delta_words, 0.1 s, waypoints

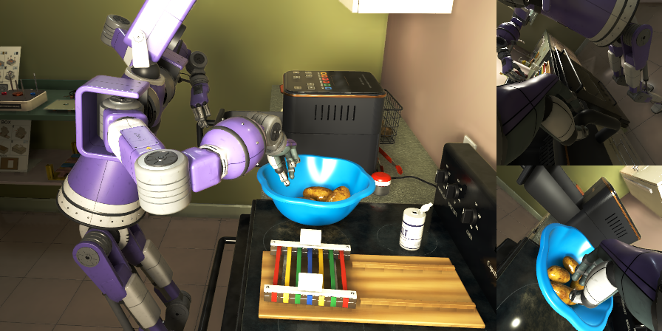R 98 527 1086, 30 95 6, 23 -13 96, 16, tips 15 32 124, 23 63 126, 7 62 125, -10 41 66. L -159 555 1590, 26 96 -2, 7 0 100, 14, tips 13 -29 124, 22 -57 125, 5 -59 125, -10 -43 56. Base. Camera 693, 0 41 91, 100 0 0

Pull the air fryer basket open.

R right 3 down 4 near 36 tipnear 1 ccw 1 tipleft 2 open 1t500500500r500500500 L left 2 up 2 tipaway 0 close 14t507468487i498517493m500516492r500500500 B500500500
